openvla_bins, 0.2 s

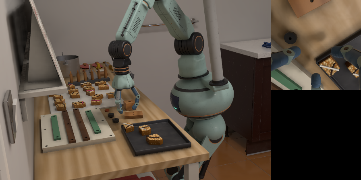R -45 75 1477, 7 96 27, 59 18 -79, 58, tips 0 -37 146, 32 19 147, -32 19 147. Base. Camera 1418, -6 -96 -28

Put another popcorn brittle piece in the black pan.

107 117 165 128 130 130 104 128 128 128 128 128 128 128 128 128 128 128 128
